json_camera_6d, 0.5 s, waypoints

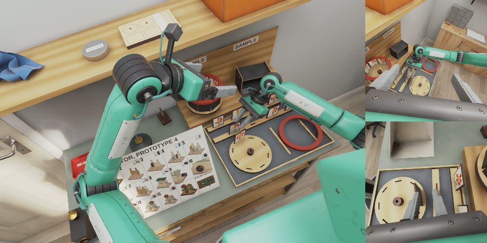R 244 5 966, -42 73 54, -50 -68 53, 26. L 73 -104 548, 75 -14 65, 60 56 -57, 110. Base. Camera 958, -13 -55 -82
{"right": {"position": [0.244, 0.005, 0.966], "rotation": [-0.758, 0.040, -0.651, -0.496, -0.685, 0.534], "gripper": 0.026}, "left": {"position": [0.073, -0.104, 0.548], "rotation": [0.284, -0.819, -0.498, 0.600, 0.557, -0.574], "gripper": 0.110}, "base": [0.000, 0.000, 0.000]}

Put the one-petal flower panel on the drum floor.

{"right": {"position": [0.247, -0.075, 1.017], "rotation": [-0.782, -0.061, -0.620, -0.380, -0.741, 0.553], "gripper": 0.026}, "left": {"position": [0.073, -0.105, 0.548], "rotation": [0.284, -0.819, -0.498, 0.600, 0.557, -0.574], "gripper": 0.110}, "base": [0.000, 0.000, 0.000]}
